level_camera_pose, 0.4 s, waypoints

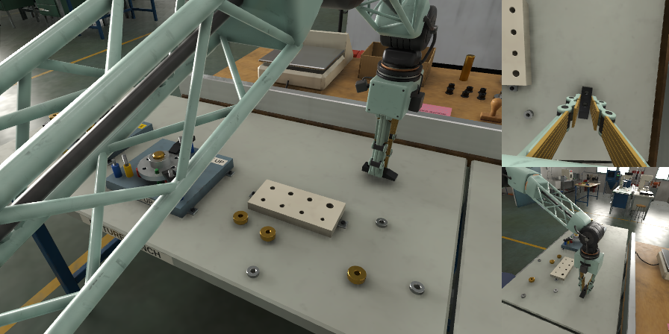R 304 531 733, 0 100 1, 59 0 81, 25. Base. Camera 579, -3 58 81, 100 5 0
R576633433500600501559500581025 B500500500

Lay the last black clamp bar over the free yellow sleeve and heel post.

R540622434500600500547500588015
